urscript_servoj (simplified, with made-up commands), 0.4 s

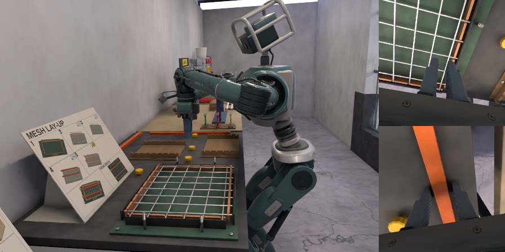R joints 91 64 -104 107 -94 78 -136, 428 -314 8, 0 0 -100, -1 -100 0, 33. L joints 123 82 -106 126 103 -100 45, 329 339 164, 0 0 -100, 0 -100 0, 13. Torso joints 316. Base. Camera 146 1391 436, 16 -96 -22, -99 -15 -5
right: servoj([1.5818, 1.1207, -1.8081, 1.8725, -1.6354, 1.3585, -2.3781])
right: rq_move(177)
left: servoj([2.1442, 1.4319, -1.8587, 2.2041, 1.7998, -1.7465, 0.7842])
left: rq_move(225)
set_torso([0.316])
set_base([0.000, 0.000, 0.0000])

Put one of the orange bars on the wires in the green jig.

right: servoj([1.5837, 1.1223, -1.8068, 1.8745, -1.6342, 1.3605, -2.3778])
right: rq_move(254)
